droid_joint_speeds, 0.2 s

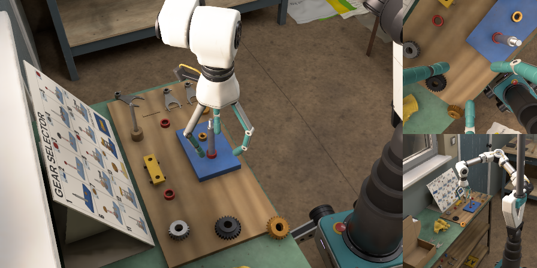R joints 123 20 -112 89 -64 82 43, 516 11 167, 0 -2 -100, -95 -32 1, 68, tips 0 -40 199, 35 20 199, -35 20 199. Torso joints 291. Base. Camera 675 654 911, -13 -67 -73, -97 23 -4

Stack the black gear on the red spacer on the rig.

[-0.28, -0.47, -0.08, -0.32, -0.05, -0.28, 0.12, 0.61, 0.000, 0.000, 0.000, 0.000, 0.000, 0.000, 0.000, 0.000, 0.000, 0.001, 0.000, 0.000, 0.00]
